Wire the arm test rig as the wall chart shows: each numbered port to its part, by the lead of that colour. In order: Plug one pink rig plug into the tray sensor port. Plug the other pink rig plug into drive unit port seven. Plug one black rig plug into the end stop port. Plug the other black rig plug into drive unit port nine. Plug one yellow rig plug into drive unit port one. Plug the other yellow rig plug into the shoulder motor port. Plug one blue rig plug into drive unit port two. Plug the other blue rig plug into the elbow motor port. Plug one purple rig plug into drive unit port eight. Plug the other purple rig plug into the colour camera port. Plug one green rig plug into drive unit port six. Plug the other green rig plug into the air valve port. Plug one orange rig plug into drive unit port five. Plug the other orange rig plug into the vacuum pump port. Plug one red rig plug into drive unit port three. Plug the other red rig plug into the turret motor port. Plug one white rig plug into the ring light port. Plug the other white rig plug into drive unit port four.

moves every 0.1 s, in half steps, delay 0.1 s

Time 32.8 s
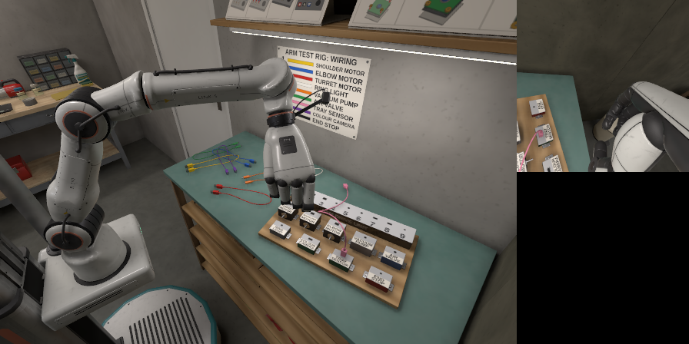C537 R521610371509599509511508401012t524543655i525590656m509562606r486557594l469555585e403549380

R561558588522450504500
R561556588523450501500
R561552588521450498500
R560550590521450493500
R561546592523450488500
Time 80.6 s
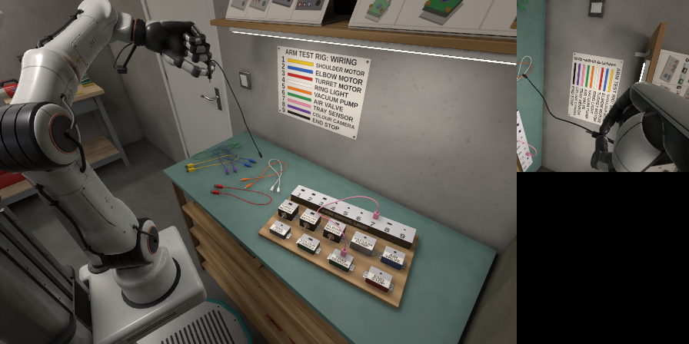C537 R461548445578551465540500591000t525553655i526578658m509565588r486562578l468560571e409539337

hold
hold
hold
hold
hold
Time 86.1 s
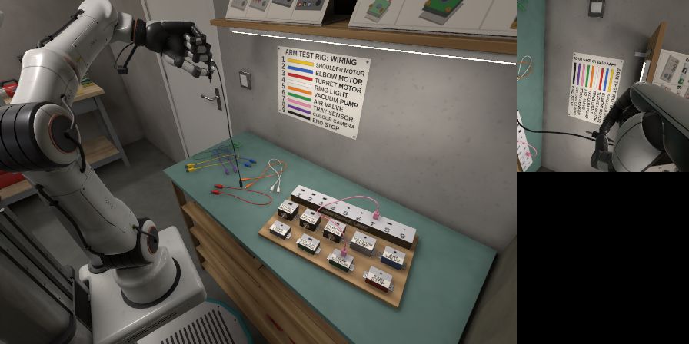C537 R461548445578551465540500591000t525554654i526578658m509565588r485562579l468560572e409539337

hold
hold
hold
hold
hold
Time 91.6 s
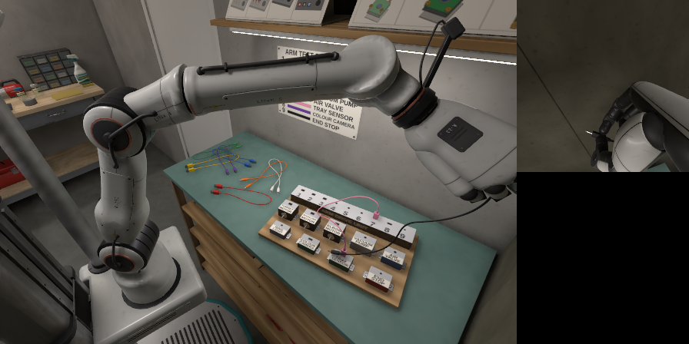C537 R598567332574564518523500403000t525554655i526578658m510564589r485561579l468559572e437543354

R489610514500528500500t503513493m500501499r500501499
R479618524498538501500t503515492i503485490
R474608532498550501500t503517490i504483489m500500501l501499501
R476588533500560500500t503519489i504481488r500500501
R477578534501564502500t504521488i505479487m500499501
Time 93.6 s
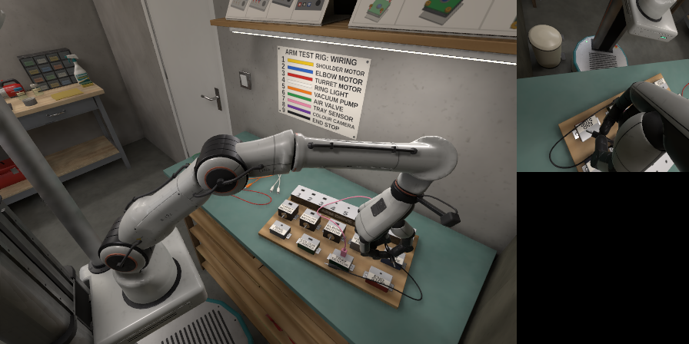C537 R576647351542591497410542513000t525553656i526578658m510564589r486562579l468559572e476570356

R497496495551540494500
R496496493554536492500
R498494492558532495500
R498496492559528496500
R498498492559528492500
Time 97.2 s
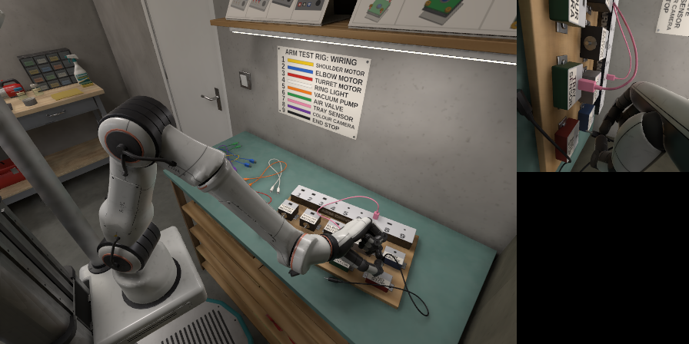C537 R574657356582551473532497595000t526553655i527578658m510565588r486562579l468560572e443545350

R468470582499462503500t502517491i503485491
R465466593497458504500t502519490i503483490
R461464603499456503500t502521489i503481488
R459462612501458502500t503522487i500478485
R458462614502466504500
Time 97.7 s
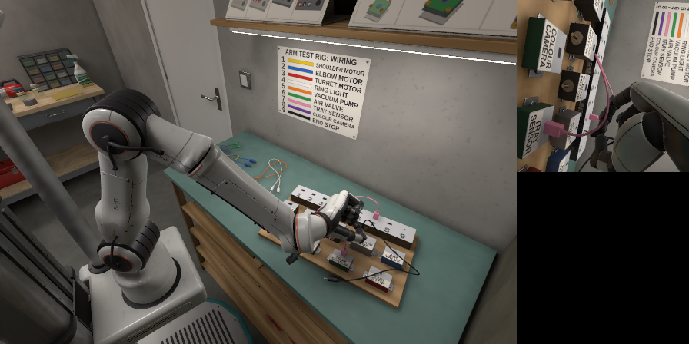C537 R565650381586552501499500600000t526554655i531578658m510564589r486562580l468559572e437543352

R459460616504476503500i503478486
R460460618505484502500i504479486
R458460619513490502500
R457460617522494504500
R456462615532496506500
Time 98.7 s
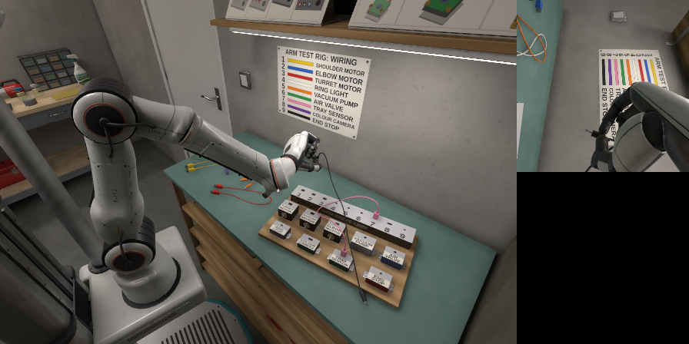C537 R542630446579551535481466592000t525554655i527578658m510564589r486562580l468559572e426540362

R461462606509498500500
R481476541
R508490469501496497500
R530508410498494496500
R541520384494492497500
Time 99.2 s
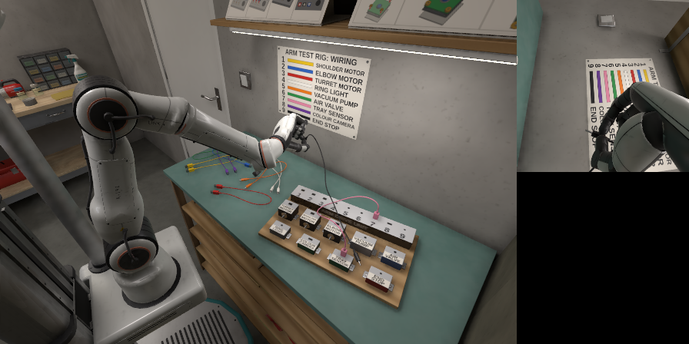C537 R536623462578549539480461590000t525554655i527578658m510564589r486562580l468559572e424540364

R544526376484488495500
R543526379471482492500
R544526380462478488500
R545526378460478487500
R545528378468482490500
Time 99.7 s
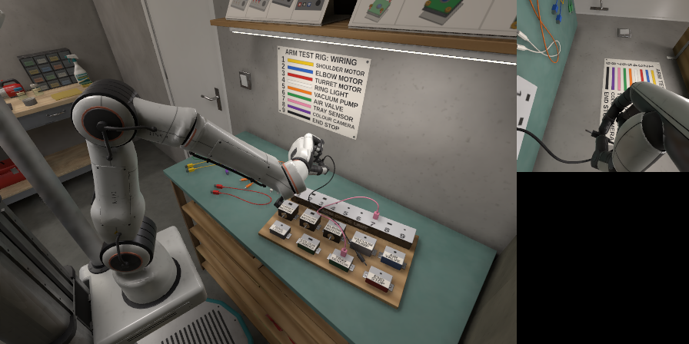C537 R547629431576550541464481591000t525554655i527578658m510564589r486562580l468559572e429540359

R545528378477490494500
R544528376486502498500
R543528374493512499500
R541528379497526499500
R542526381498538501500t506523487i503479486
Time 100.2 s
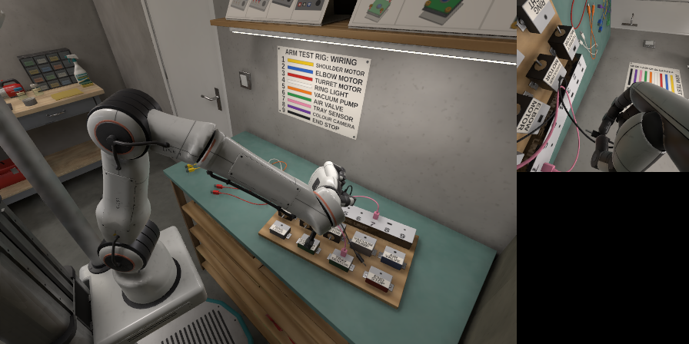C537 R559637398577552536458499591000t525554655i527578658m510564589r486562580l468559572e439544352

R539526388498550501500
R535524394499560498500
R533520406501562497500
R527518418501562497500
R523522432500556496500
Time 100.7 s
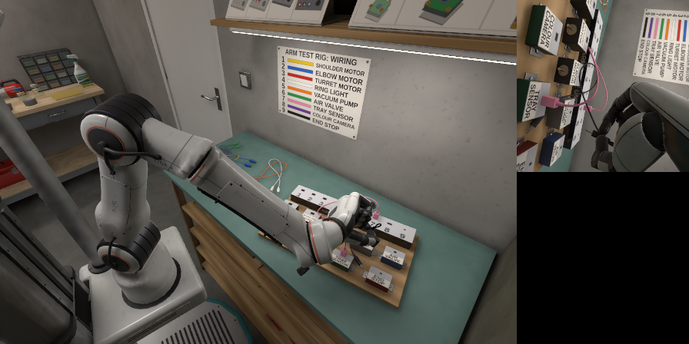C537 R570644367585553500501498600000t525554655i527578658m510564589r486562580l468559572e438543348

R518528443500548496500
R511542460499534498500
R503550480497518499500
R500546491
R498532496498504496500
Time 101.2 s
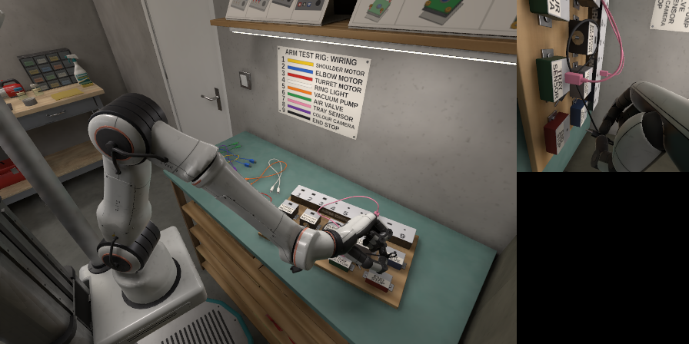C537 R575654353580552471536496593000t525554655i527578658m510564589r486562580l468559572e442545349

R497518499t506522487i503480487r499500499
Rt506520489i503482489
R497500499t505518490i502483490m500501499l501501499
Rt505513493i501488493r500501498
Rt504511494i499489493r500500499
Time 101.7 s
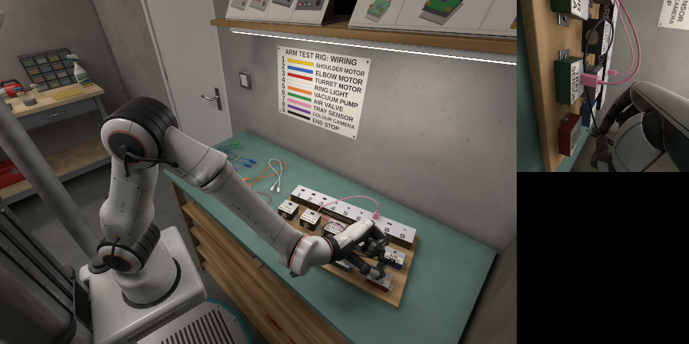C537 R575659352581550469537496593000t526554655i529578658m510564589r485561579l468559572e445546349

Ri496488492
Ri501490494
hold
R499500498t501510495i501492496
R501502497498500496500t501509495i501493496l500499501
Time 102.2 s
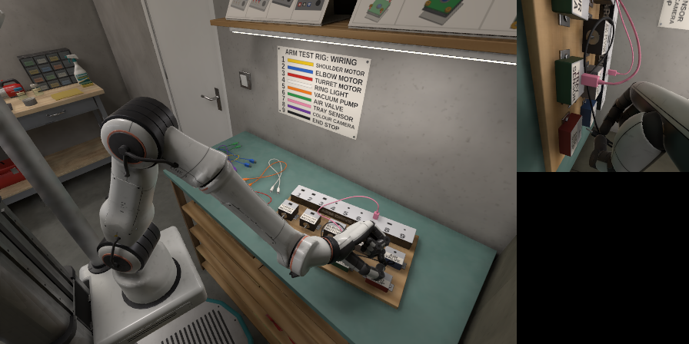C537 R575659352581550469537497593000t527553656i527578657m510565588r485561579l469560571e445546349

R500504496496500493500t500508496i501494497m500500501
R500506496495500494500t500507496i501495497
R500506496495500494500
R501506497496500493500
R501506497496500493500t500506497i501495498
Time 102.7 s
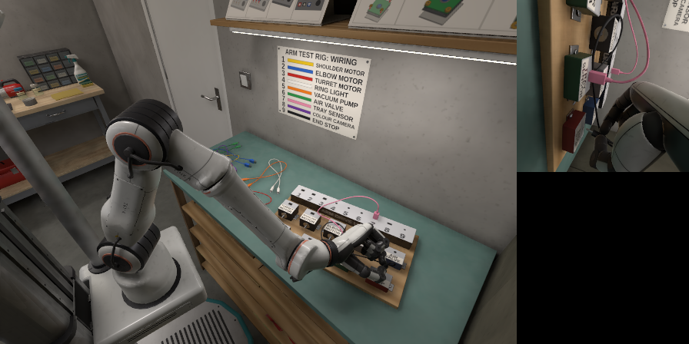C537 R576660351583546468537498593000t527553656i526578657m510565589r485561579l468559572e447547349

R501504497m500499500r500500501
R500504500t498505497i501494497m500499501l501500501
R498504501
hold
R496502502r500499501l501500501
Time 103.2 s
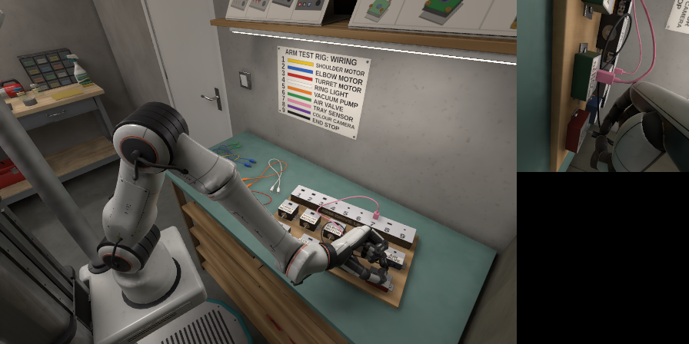C537 R576662351584543467537498593000t525553655i526578657m510564590r486561580l468559573e449548348

R496504502m500500501
R496504505
R494504505t501506497i501493497r500500499l501500500
R495502507t502507497m500500499r500501499l501500499
R496502505t502508497i502492496
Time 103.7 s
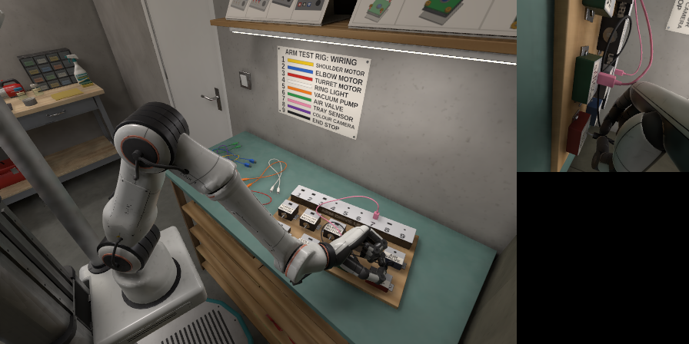C537 R576662352584543467537498593000t523552655i526578658m510564591r486560581l469559573e449548349

Rt502509496i502491495r500501499
R496502502t502510495i502490494
hold
hold
hold
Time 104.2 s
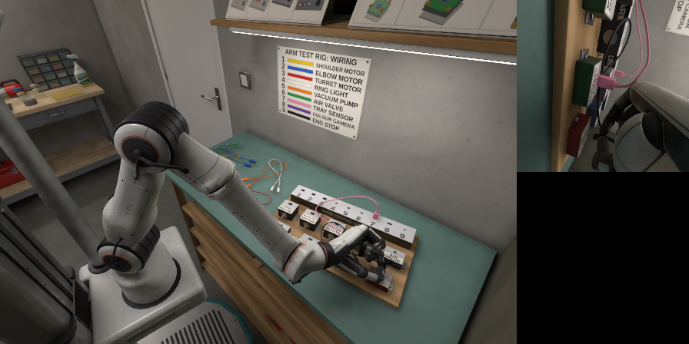C537 R575662352584543467537498593000t523552655i526578658m510563590r486561580l469559572e449548349

R498496501t503512495i503488493
R498492501t504518491i504482489m500500501r500499501l501500501
R497490499t504520490i504480488r499500500
R499490498t502516492i503484491m500501499r499501499l500501499
R499490498t501512494i502489493m500501498r499501498
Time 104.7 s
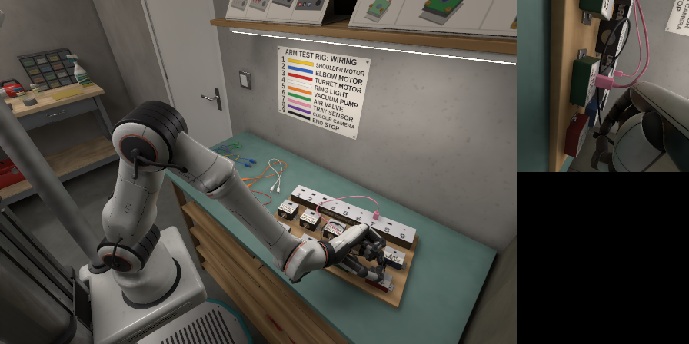C537 R575661353584543467537498593000t524553655i526578658m510563590r486561580l469559573e448548349

R498492501
R498494501i497489493
Rt503513494i502487493
Rt503512494i502488494
Rm500500501
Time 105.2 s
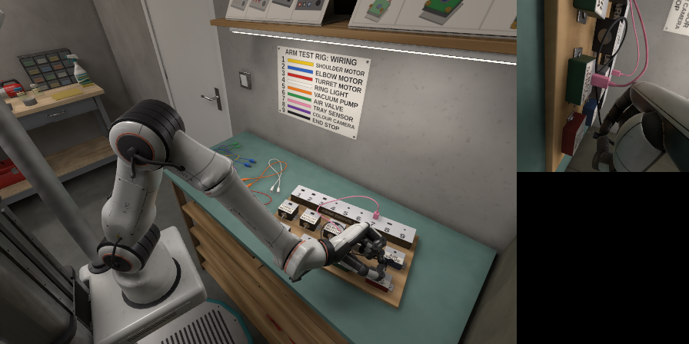C537 R575660353584543467537498593000t523553656i526578658m510564588r485561579l468560572e448547349

hold
hold
R498498496
R501498493501500502500
R503496492502500504500
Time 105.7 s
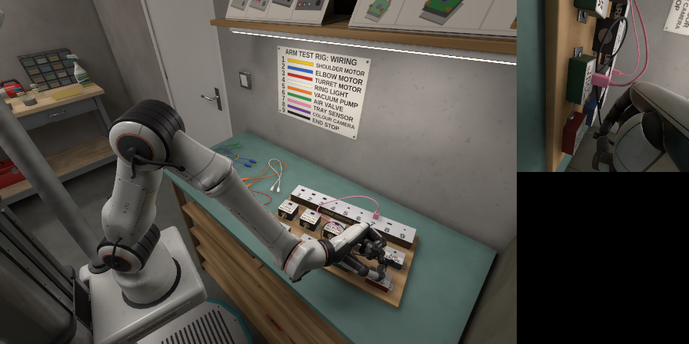C537 R575660352584543467537498593000t523552656i526578658m510564589r485561579l468560572e448547349

R501496493502500504500
R501496493502500504500
R501496493502500504500
R502496495502500504500
R502498495
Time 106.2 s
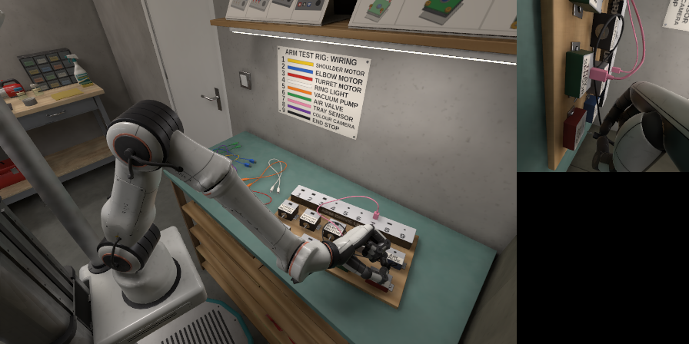C537 R576660350583546468537498593000t523552656i526578658m510564589r485561579l468560572e447547348

R500500496
hold
R497502499
R498502501
R498502501
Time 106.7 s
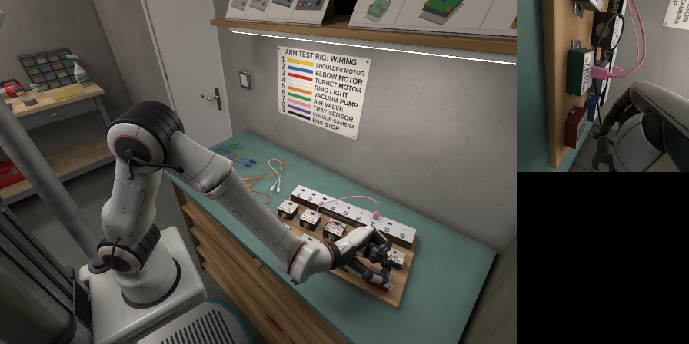C537 R576660349582547468537498593000t523552656i526578658m510564589r485561579l468560572e447547348

R498502501
R497502499
R497502499
hold
R498502501
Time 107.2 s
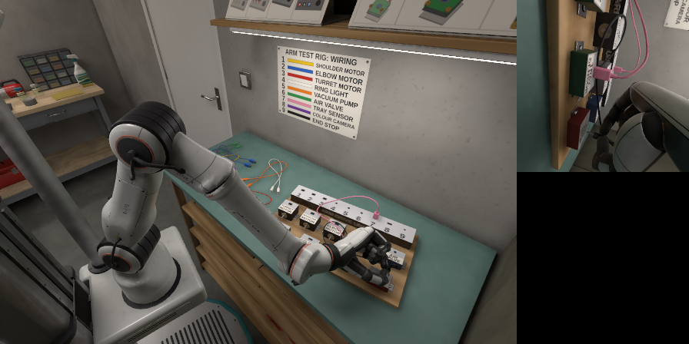C537 R576661349582547468537498593000t523552656i526578658m510564589r485561579l468560572e448548348

R497500504
R497500506
R497498506
R495498507
R496498509
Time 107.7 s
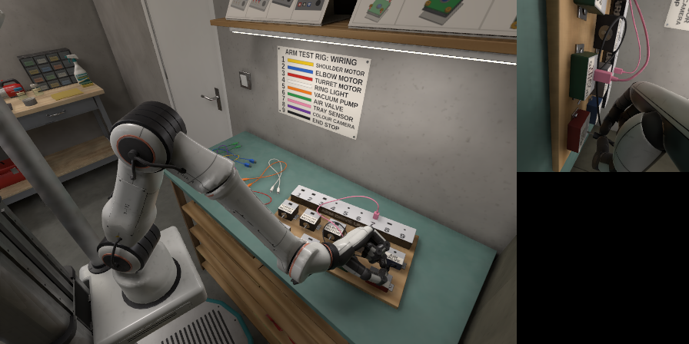C537 R576662351582547468537498593000t523552656i526578658m510564589r485561579l468560572e448548348

R496498509
R496498509
R494498510
R494498510
R496498509
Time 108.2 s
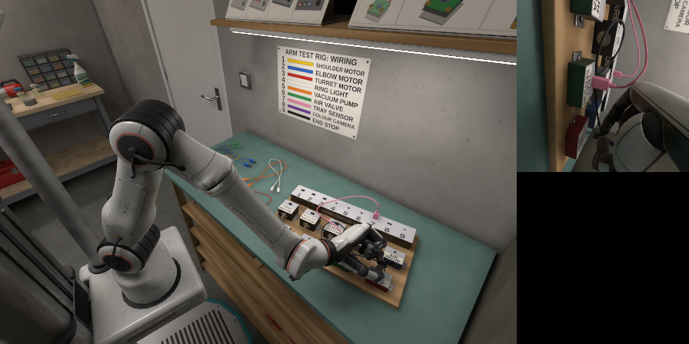C537 R575662353582547468537498593000t523552656i526578658m510564589r485561579l468560572e448547349

R496498509
R496498509
R496498502
R499498494
R502498490
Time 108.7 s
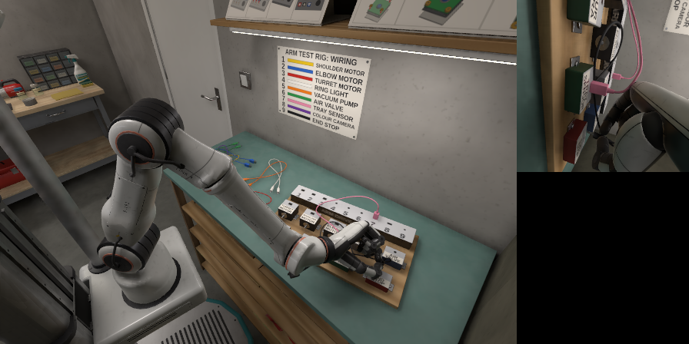C537 R574662355582547468537498593000t523552656i526578658m510564589r485561579l468560572e447547350

R503498489
R503498489
R502498490
hold
hold
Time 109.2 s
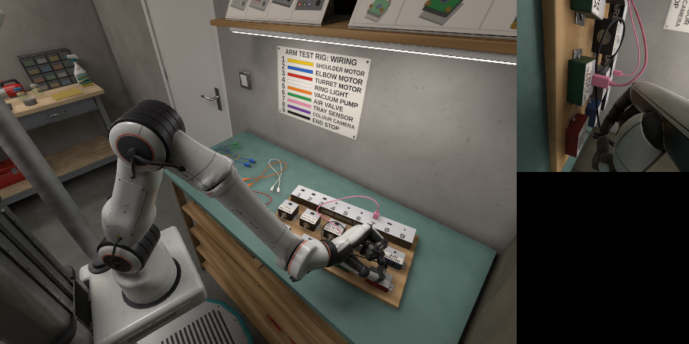C537 R575662352582547468537498593000t523552656i526578658m510564589r485561579l468560572e448547349

hold
Rt503510495i502490494
R499498498501496502500t503509496i502491495
Ri502492496
R499502498t502508496
R498504501t502507496i501493496
R498504501
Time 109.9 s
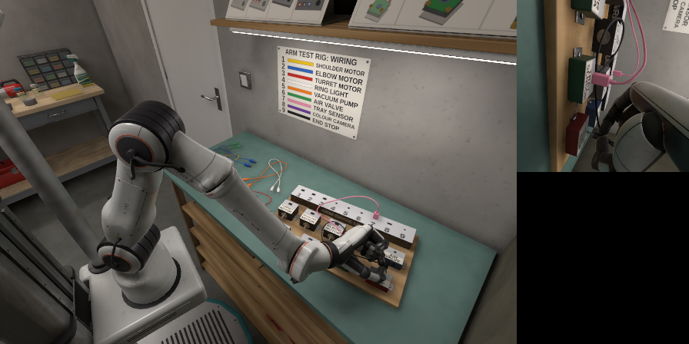C537 R576662352582548470535498593000t523552656i527578658m510564589r485561579l468560572e448548348

Rt502507497
R496502502t502507497i501494497r500500501l501499501
R495502503
R495502503m500499501
R494502501
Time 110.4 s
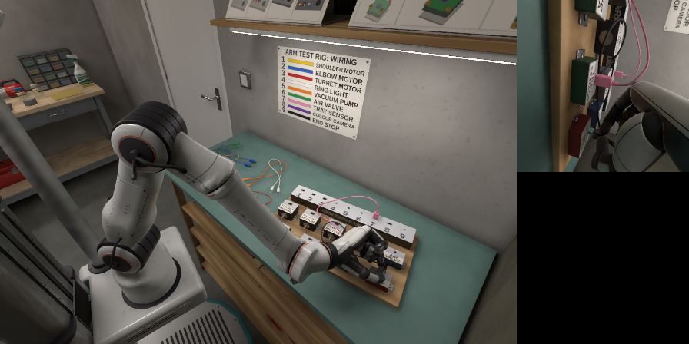C537 R575663352582548470535498593000t523552656i526578658m510564589r485561580l469559572e449548348

R494502501i501493496
R494502501t502508496i502492496
Rt502509496i502491495m500501499
Rt502510495r500500499
Rt502511495i501490494
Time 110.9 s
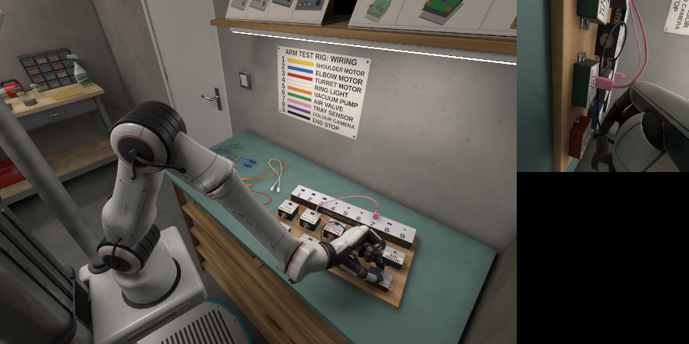C537 R574663353582548470535498593000t523552656i527578658m510564590r485561580l469559573e448548348

hold
Rt503516492i503485491m500499501r500500501
R500498500t505523487i505479486l501500501
Ri505478486l501500500
R499502498t504523487r500500499
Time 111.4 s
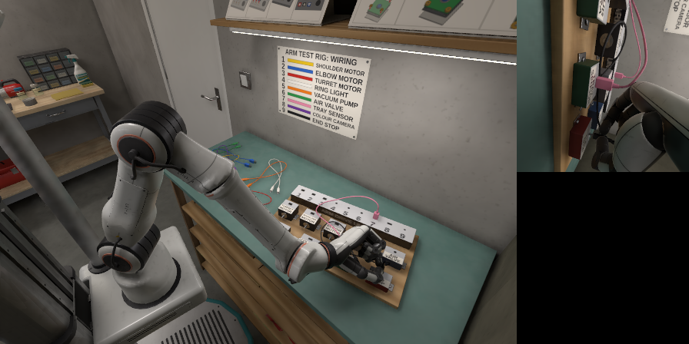C537 R574663353582548470535498593000t523553656i527578658m510564590r486561580l469559573e448548348

R499504498t504522488i504480487m500501499
R501506497t505524487i505478485
R501508497
R497510499
R496508500
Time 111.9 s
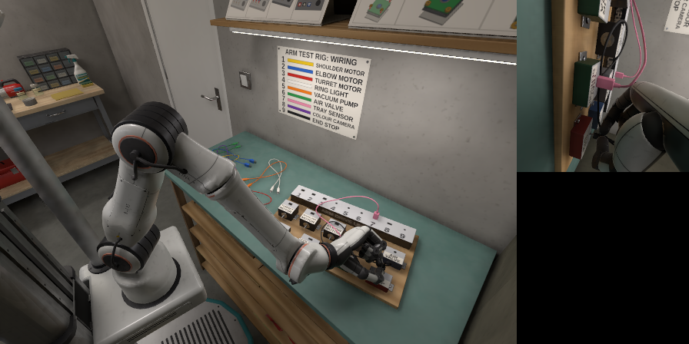C537 R575664352582548470536498593000t523553656i526578658m510564589r486561580l469559572e449548348

R495508498
R498510496
R498514496
R499516498
R497516499
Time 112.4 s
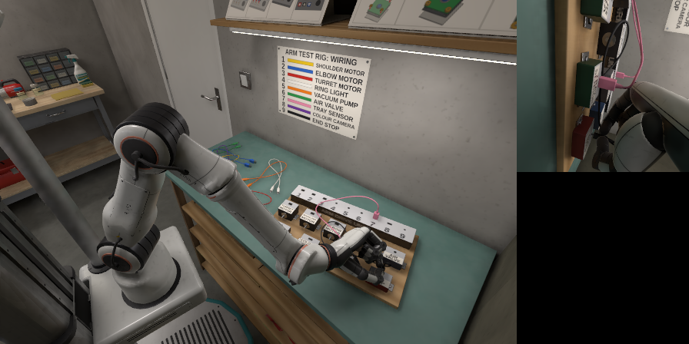C537 R575665352582548470536497593000t523553656i526578658m510564589r486561580l469559572e450549348

R496518500
R495518498
R495520496
R500498500500500500500
hold
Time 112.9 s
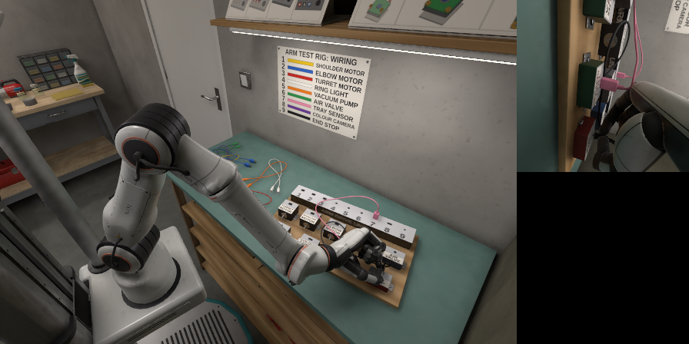C537 R575665352582548470536497593000t522553655i526578658m510564589r486561580l469559572e450549348

hold
hold
hold
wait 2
R500502500
R499504498
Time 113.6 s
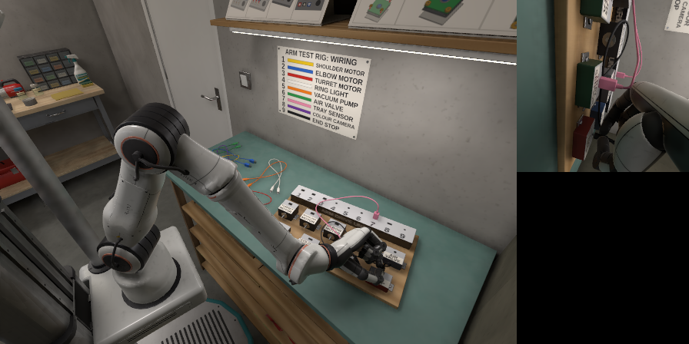C537 R575665352582549470536497593000t522553656i526578658m510564589r486561580l469559572e450549348

R499506498
R498510496
R499512494
hold
R498512496
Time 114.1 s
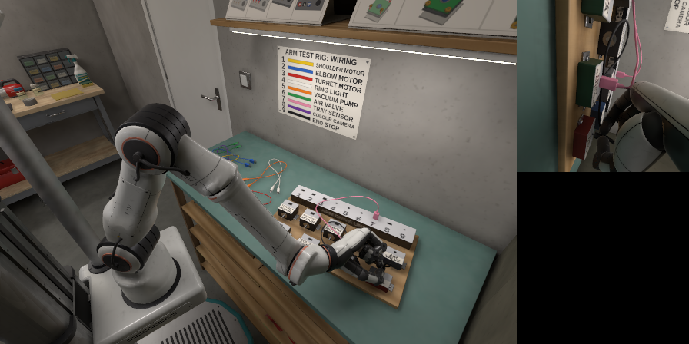C537 R575665352582548470536496593000t522554655i526578658m510564589r486561580l469559572e450549348

R498512501
hold
R496512502
R495512498
R494514497
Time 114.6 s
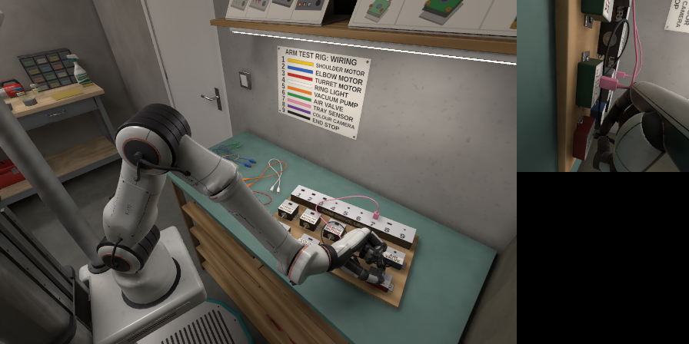C537 R575665352582548470536496593000t522554655i526578658m510564589r486561580l469559572e450549348

hold
R494514497
R496514497
R497514499
R498516501
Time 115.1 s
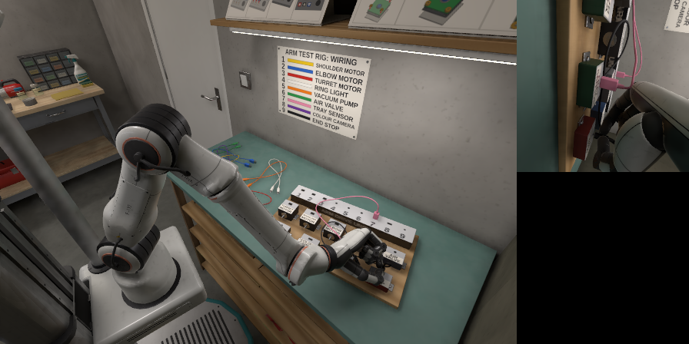C537 R575665352582548470536496593000t522554655i526578658m510564589r486561580l469559572e451549348

hold
R498516496
R497516495
hold
R497510495
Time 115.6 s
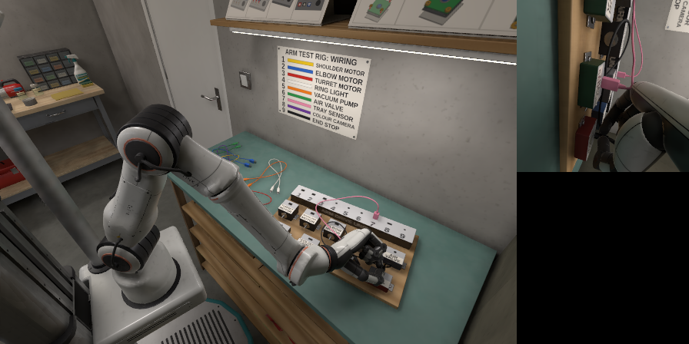C537 R575666352582549470536496593000t522554655i526578658m510564589r486561580l469559572e451549348

R497510495
hold
hold
R497504499t505520489i504480487m500499501r500500501l500500501
R496500502t504509494i502492492m500497505r500500504l501499502
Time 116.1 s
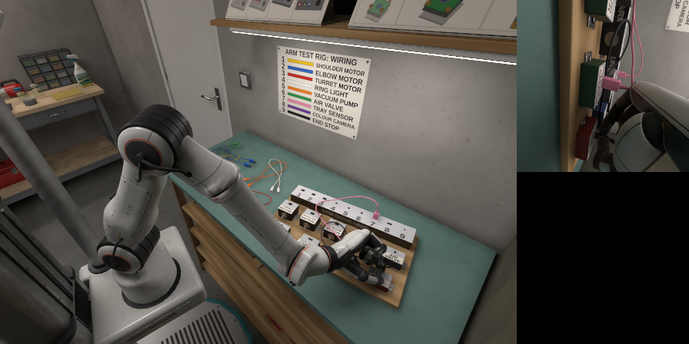C537 R575666352582549470536496593000t522554655i526578658m510564589r486561580l469559572e451549348

R496498502t502495500i499506497m499497511r500495508l501497508
Rt502490501i498511498m499500508r500498507l501497510
R496500502499500498500t501489501i498511500m499500507
R496498500t500493500i499507501m500500503r500500503l501500505
R487486505t500499499i500501500m500500503r500500503
